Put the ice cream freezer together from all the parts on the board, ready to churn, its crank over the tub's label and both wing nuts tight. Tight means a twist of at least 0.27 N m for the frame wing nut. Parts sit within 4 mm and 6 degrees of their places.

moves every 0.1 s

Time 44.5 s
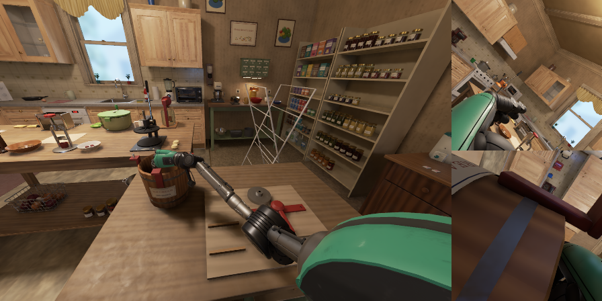C526 R430589406459521589409501458000t518537606i519555607m506545563r490543556l478542550e522588314 L368532290496491600596526506096t515512623i521394624m504394625r487393622l472396602e433612213 E464523

hold
hold
R498502502t500510496i503487490
Rt500502499i501496498
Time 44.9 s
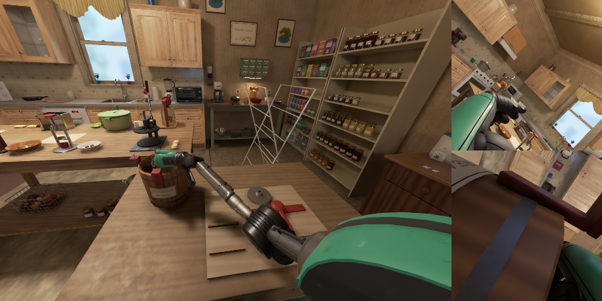C526 R430588406459521589409501458000t518537606i519555607m506545563r490543556l478542550e521588314 L368532290496491600596526506096t515512623i521394624m504394625r487393622l472396602e433612213 E464523

R498502502499500500500t500499500i500501500
Rt500499500
Rt500498500i499502500
Rt500497501i499503500
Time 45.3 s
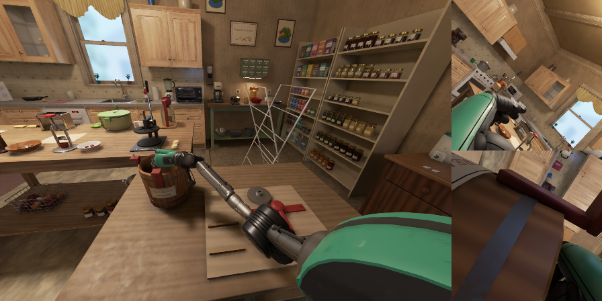C526 R430588406459521589409501458000t518535606i519556608m506545563r490543556l478542550e521588314 L368532290496491600596526506096t515512623i521394624m504394625r487393622l472396602e433612213 E464523

Rt500493501i499508500m500499503r500499502l500499501 L498503502
Rt500491501i499510500m500500506r500497503l501498505
Rt500494500m500500506r500499505l500499504
Rt500498499m500500506r500499503l501498504
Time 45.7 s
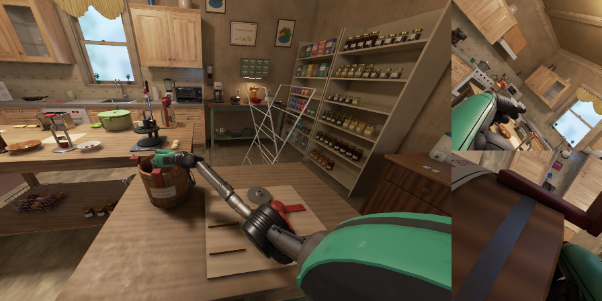C526 R430588406459521589409501458014t517526607i517566608m506544568r490541559l478540554e521588314 L368532290496491600596526506096t515512623i521394624m504394625r487393622l472396602e433612213 E464523

Rm500499505r500500502l500499504
Rm500499504r500500502l501499504
Rr500500502
Rr500500502
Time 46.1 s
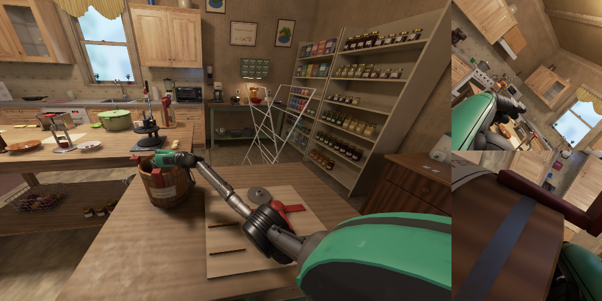C526 R430588406459521589409501458014t518527606i517567608m506543574r490541562l479539559e521588314 L368531290496491600596526506096t515512623i521394624m504394625r487393622l472396602e433612213 E464523

R498502501r500500502l500500501
Rr500500502
R498499501r500500502
R498491501
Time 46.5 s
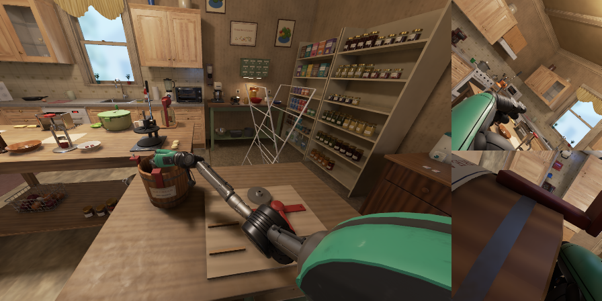C526 R430588406459521589409501458014t518527606i517567608m506543574r490541565l478539559e521588314 L368531290496491600596526506096t515512623i521394624m504394625r487393622l472396602e433612213 E464523

R498483500r500499501
R500477497498500499500
R502476493495500499500
R504474488492500499500
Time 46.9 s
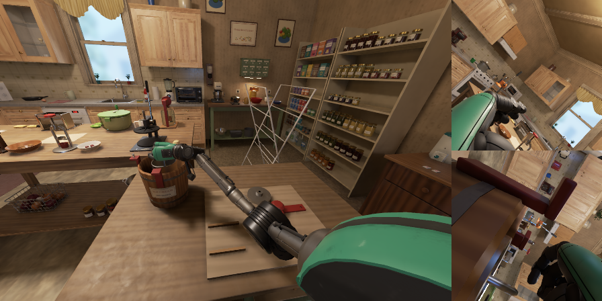C526 R431579404459524588409500458014t518527606i517567608m506543574r490540566l478539559e523586316 L368532290496491600596526506096t515512623i521394624m504394625r487393622l472396602e433612213 E464523

R505476486490500498500
R505480487491500498500
R503487491493500499500
R500494497
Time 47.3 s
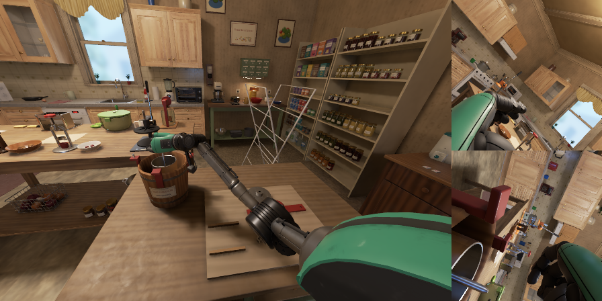C526 R434570399460535585409497458014t518527606i517567608m506543574r490540566l479539559e524584317 L368531290496491600596526506096t515512623i521394624m504394625r487393622l472396602e433612213 E464523

hold
hold
hold
Ri500501501m500500501
Rt500496506i499506508m500500507
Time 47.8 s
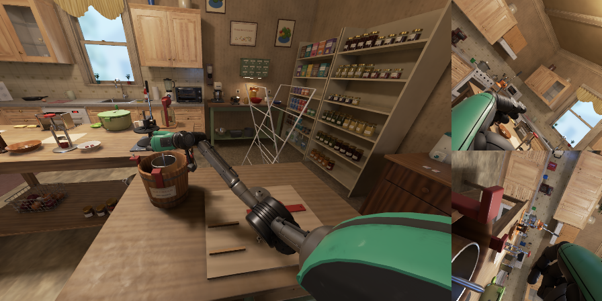C526 R434569398460536584409497458014t518527606i517568608m506543574r490540566l479539559e524584318 L368532290496491600596526506096t515512623i521394624m504394625r487393622l472396602e433612213 E464523

Rt500485515i501519516m499507526
Rt500473517i501530515m499532545
Rt500471510i506528507m501556541
Rt499478502i505516500m501550522
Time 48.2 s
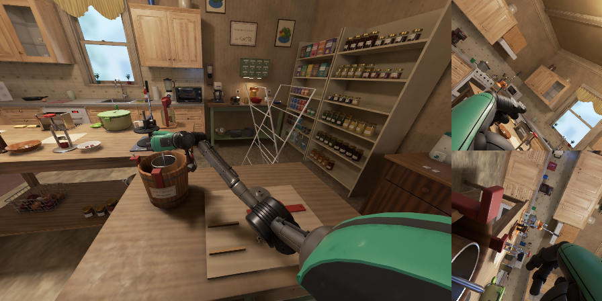C526 R434569398460536584409497458071t518501624i519600626m506573621r490540566l479539559e524584318 L368531290496491600596526506096t515512623i521394624m504394625r487393622l472396602e433612213 E464523

Rt498489499i504506498m501532504
Rt498494499m500514500
hold
Ri501503499
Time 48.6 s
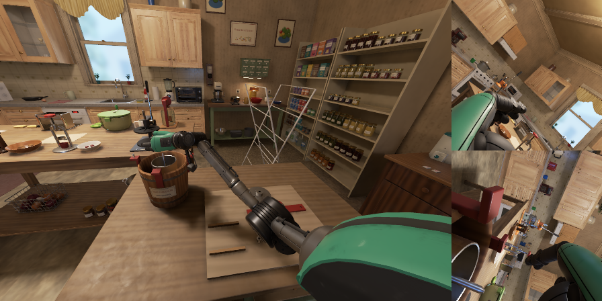C526 R434569398460536584409497458096t515488623i523602625m506606626r490540566l479539559e524584318 L368531290496491600596526506096t515512623i521394624m504394625r487393622l472396602e433612213 E464523

hold
R500502501499501500500t500503501i501498500m500496500
R507501501496504500500t500509501i500492500m500490499
R515501502492507500500t500511501i500490500m500489500
R522500502488509500500t500512500i500493499m500488500
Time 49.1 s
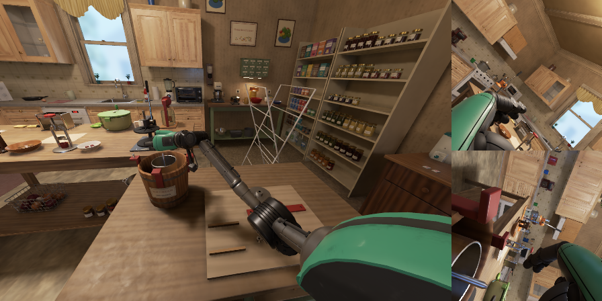C526 R437569398464540584407494463084t516497625i523594626m506597625r490540566l479539559e526585317 L368532290496491600596526506096t515512623i521394624m504394625r487393622l472396602e433612213 E464523

R528499502486511500500t499511500i500492499m500488500
R531499502485513500500t499512500i500489500m500488500
R532499503484513500500t500506500i500490500m500494500
R532499503484513500500t500504500i500495500m500495500
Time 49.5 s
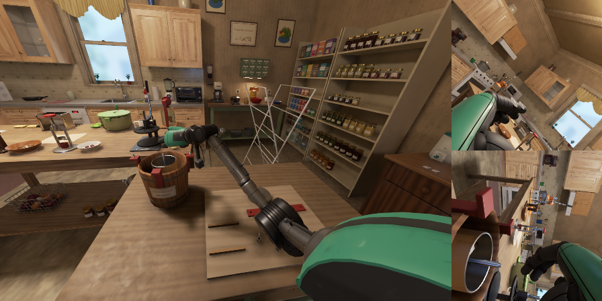C526 R451569398477557579403488481059t515510624i523582626m506584625r490540566l479539559e531585318 L368531290496491600596526506096t515512623i521394624m504394625r487393622l472396602e433612213 E464523

R532499503484513500500t500504500i500498500m500496500e522501500
R532499503484513500500t500505500i500497500
R531499503484513500500t500499500i500499500m500499500
R532499504484513500500t500501500
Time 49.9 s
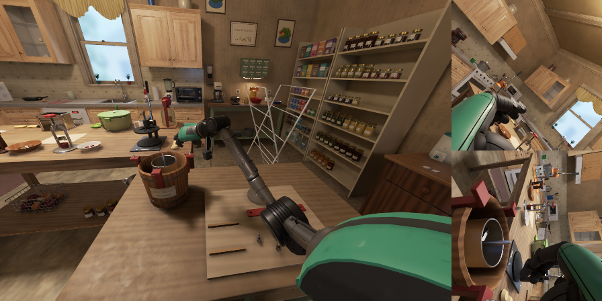C526 R466568399490573568401485502052t515513624i523579626m506580625r490540566l479539559e534584319 L368532290496491600596526506096t515512623i521394624m504394625r487393622l472396602e433612213 E464523

R532500504485513500500
R532501503485513500500t500501500
R533502503485514500500
R534506504486514501500
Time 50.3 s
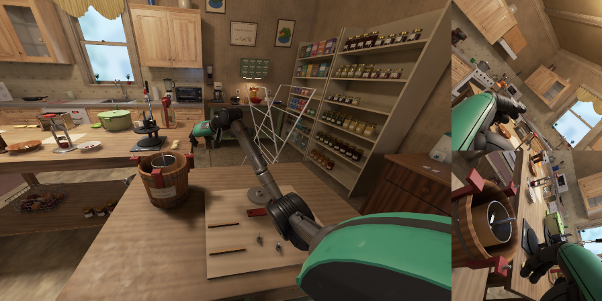C526 R481568399501586552404487524052t515513624i523580626m506580625r490540566l479539559e538581320 L368532290496491600596526506096t515512623i521394624m504394625r487393622l472396602e433612213 E464523

R535512504488515503500
R536519503490516504500
R537525503492516505500
R539529503494517506500e529523478
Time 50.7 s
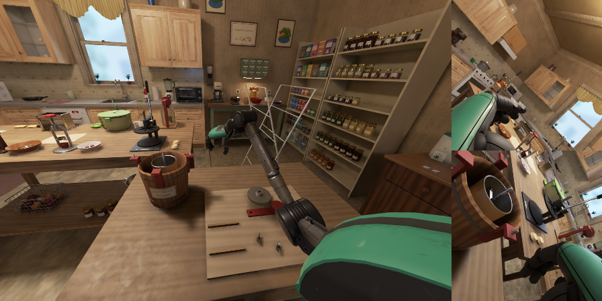C526 R497575399505592538412486546052t515513624i523580626m506580625r490540566l479539559e545585317 L368532290496491600596526506096t515512623i521394624m504394625r487393622l472396602e433612213 E464523

R539532502494518507500
R539534502495518507500
R540534502495518507500
R540534502495518507500
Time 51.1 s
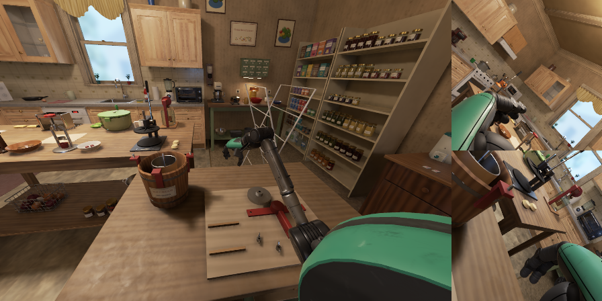C526 R514588399503595530429481568052t515513624i523580626m506580625r490540566l479539559e552594307 L368532290496491600596526506096t515512623i521394624m504394625r487393622l472396602e433612213 E464523

R540534502495518506500
R539534502495518506500
R539534502495518506500
R539534502495518507500
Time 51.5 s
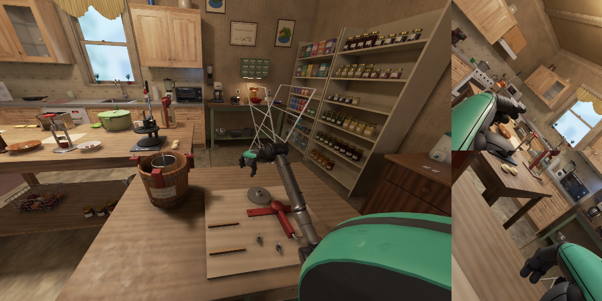C526 R529599399500597524448479583052t515513624i523580626m506580625r490540566l479539559e556601298 L368531290496491600596526506096t515512623i521394624m504394625r487393622l472396602e432612213 E464523

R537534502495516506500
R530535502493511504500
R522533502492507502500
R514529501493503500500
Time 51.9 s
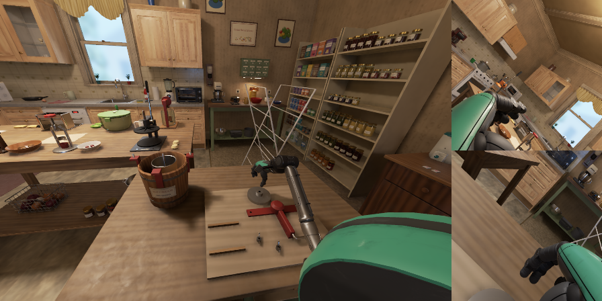C526 R545615399496599515468485593052t515513624i523580626m506580625r490540566l479539559e557603293 L368531290496491600596526506096t515512623i521394624m504394625r487393622l472396602e432612213 E464523

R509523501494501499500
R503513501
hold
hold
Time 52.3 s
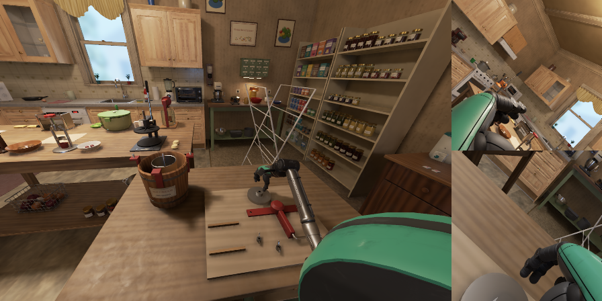C526 R548620399496599510469490594052t515513624i523580626m506580625r490540566l479539559e558603293 L368532290496491600596526506096t515512623i521394624m504394625r487393622l472396602e432612213 E464523

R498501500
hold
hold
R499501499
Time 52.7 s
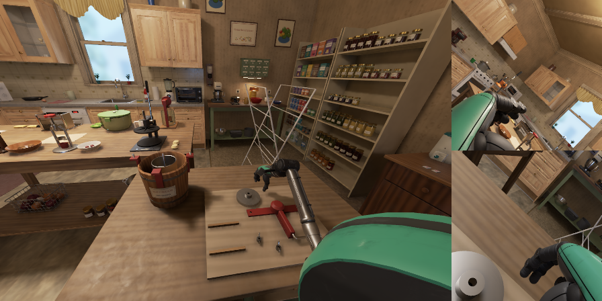C526 R548620399496599510469489594052t515513624i523580626m506580625r490540566l479539559e558603293 L368532290496491600596526506096t515512623i521394624m504394625r487393622l472396602e433612213 E464523

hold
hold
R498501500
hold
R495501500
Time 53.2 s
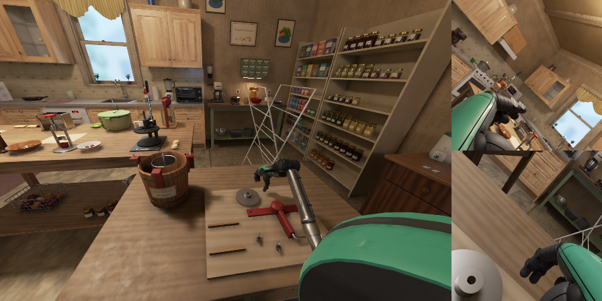C526 R548620399497599510469489594052t515513624i523580626m506580625r490540566l479539559e558603293 L368532290496491600596526506096t515512623i521394624m504394625r487393622l472396602e433612213 E464523

R487501498500502500500
R478501496500503500500
R470502494500503500500e491505496
R469502494499503499500
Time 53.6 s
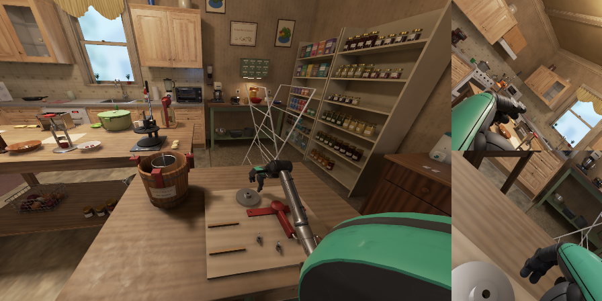C526 R539620397496599510472489595052t515513624i523580626m506580625r490540566l479539559e554605292 L368532290496491600596526506096t515512623i521394624m504394625r487393622l472396602e432612213 E464523

R473503495499503499500
R480502496500503500500
R489502498
hold
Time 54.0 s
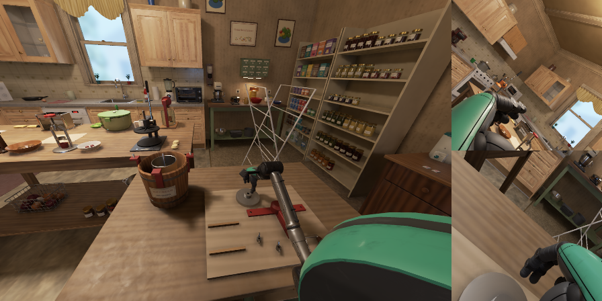C526 R533620396497599510475489596052t515513624i523580626m506580625r490540566l479539559e550607291 L368532290496491600596526506096t515512623i521394624m504394625r487393622l472396602e433612213 E464523

hold
R498510500
R498519501499500499500
R498525501
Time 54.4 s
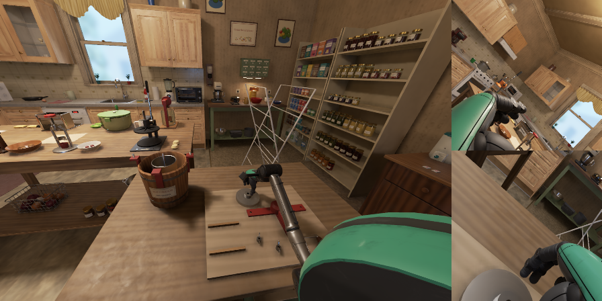C526 R533625396498599510475490596052t515513624i523580626m506580625r490540566l479539559e550607290 L368532290496491600596526506096t515512623i521394624m504394625r487393622l472396602e433612213 E464523

R499524500
R499522500
R499518500
R498512500
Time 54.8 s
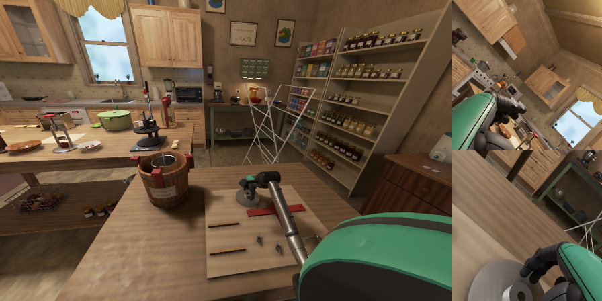C526 R533632396498599510475490596052t515513624i523580626m506580625r490540566l479539559e550608288 L368532290496491600596526506096t515512623i521394624m504394625r487393622l472396602e433612213 E464523

hold
hold
hold
Rt500503500i500497500m500497500
Rt500505500i500495500m500495500
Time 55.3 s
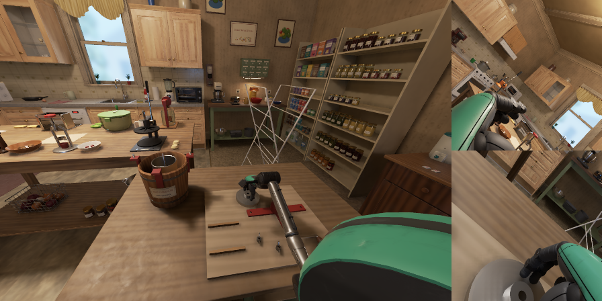C526 R533633396498600510475490596050t515514624i523578626m506579625r490540566l479539559e550608288 L368532290496491600596526506096t515512623i521394624m504394625r487393622l472396602e433612214 E464523

Ri500495500m500495500
Rt500505500i500495500m500495500
Rt500504500i500495500m500495500
Rt500505500i500495500m500495500
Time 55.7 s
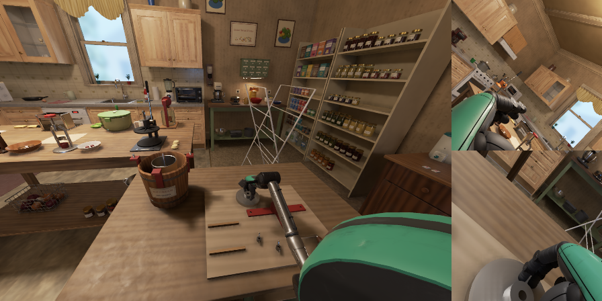C526 R533633396498600510475490596040t515517625i523572626m506572625r490540566l479539559e550608288 L368532290496491600596526506096t515512623i521394624m504394625r487393622l472396602e433612214 E464523

Rt500505500i500494500m500495500
Rt500505500i500494500m500495500
Rt500505500i500499500m500495500
Rt500506500m500495500
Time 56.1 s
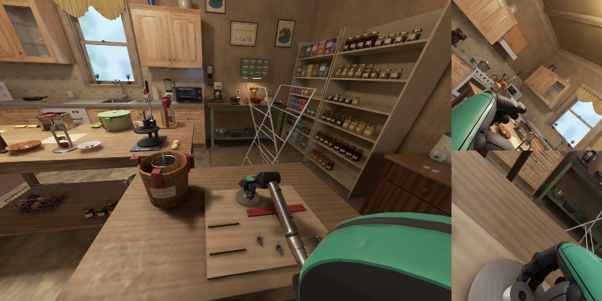C526 R533633396498599510475490596032t515521625i524569626m506566626r490540566l479539559e550608288 L368532290496491600596526506096t515512623i521394624m504394625r487393622l472396602e433612213 E464523

Rt500506500m500495500
Rt500502499i500498499m500499499
Rt501512497i499492498m500495497r500501499l500500499
Rt502522494i499487497m500490495r500500497l501500497
Rt503529491i498484496m500486494
Rr500500497l501501497
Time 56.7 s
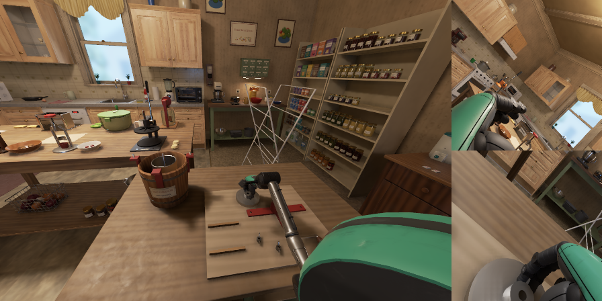C526 R533633396498599510475490596027t515524624i524567625m507564625r490540563l479539557e549608288 L368532290496491600596526506096t515512623i521394624m504394625r487393622l472396602e433612213 E464523

Rr500500497l501501497
Rm499487495r500500497
Ri498485495r500500497l500500498
R497501500
